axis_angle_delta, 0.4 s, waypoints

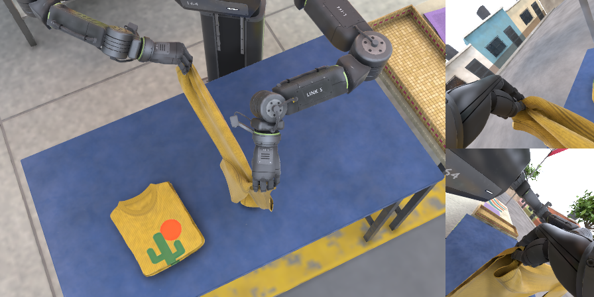R 314 -40 1107, -10 40 -91, -20 89 41, 0, tips 15 37 104, 18 48 107, 4 41 104, -11 38 102, -23 40 92. L 631 216 1106, 24 3 -97, -96 -13 -24, 0, tips 12 -40 103, 19 -45 106, 3 -40 106, -11 -38 102, -23 -39 92. Base. Camera 1095 270 2268, -42 -12 -90, -20 98 -4

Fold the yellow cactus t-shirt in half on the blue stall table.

right position: -2.6 3.1 -4.0; rotation: -0.92 -0.19 0.33 2.6; thumb: 0.5 4.1 -3.0; index: -0.3 -3.0 -1.6; middle: 0.0 -1.0 -0.6; ring: 0.0 0.0 0.0; little: 0.1 0.0 0.0
left position: -2.5 3.2 -4.0; rotation: 0.03 0.90 0.43 1.8; thumb: 0.7 -3.7 -2.8; index: -0.4 2.8 -1.6; middle: 0.2 1.4 -0.9; ring: 0.0 0.0 0.0; little: 0.0 0.0 0.0
base: 0.0 0.0 0.0
